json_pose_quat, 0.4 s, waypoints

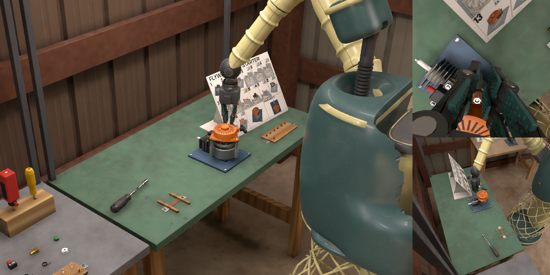R 705 -269 136, 0 1 -100, -92 -40 0, 14. Base. Camera -509 1472 1279, 53 -69 -50, -79 -61 0
{"arm": {"position": [0.705, -0.269, 0.136], "rotation": [0.002, -0.836, 0.548, 0.003], "gripper": 0.014}, "base": [0.000, 0.000, 0.000]}

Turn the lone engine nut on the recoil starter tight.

{"arm": {"position": [0.691, -0.273, 0.136], "rotation": [-0.002, -0.839, 0.545, 0.002], "gripper": 0.015}}
